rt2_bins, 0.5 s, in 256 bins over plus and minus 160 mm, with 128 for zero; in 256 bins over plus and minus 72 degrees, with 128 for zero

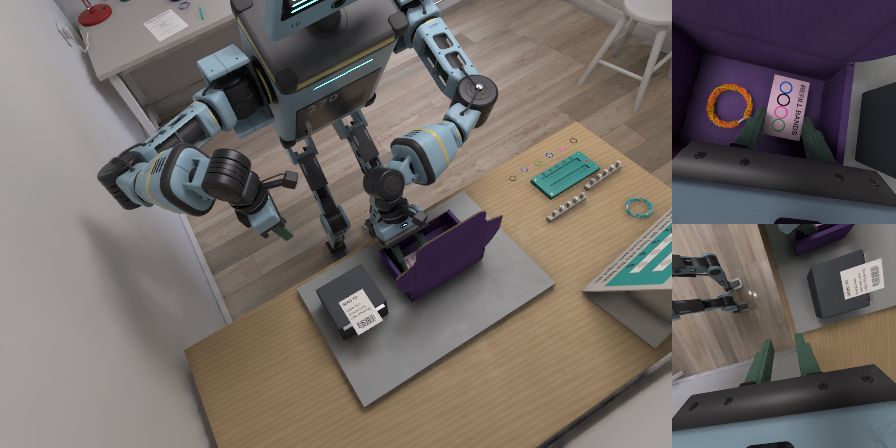R 455 -320 234, 1 22 -97, 100 -9 -1, 30. L 582 -86 41, 53 -1 -85, -2 -100 0, 49. Base. Camera 1007 -360 975, -55 15 -82, 49 86 -17

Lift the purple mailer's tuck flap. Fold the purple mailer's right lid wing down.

0 145 140 126 128 128 129 186 127 129 146 128 128 129 120 128 128 128
